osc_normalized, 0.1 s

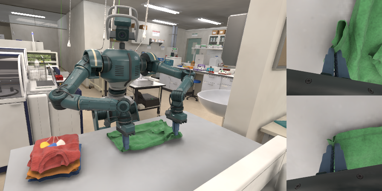R 453 -172 832, 13 2 -99, -99 -1 -13, 4. L 505 107 863, 8 0 -100, -100 0 -8, 4. Base. Camera 1055 -506 1292, -79 55 -27, 55 83 6

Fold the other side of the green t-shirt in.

[-0.013, -0.001, 0.017, 0.000, -0.032, 0.000, 0.89, -0.047, -0.005, 0.038, 0.008, -0.029, 0.001, 0.88, 0.000, 0.000, 0.000]
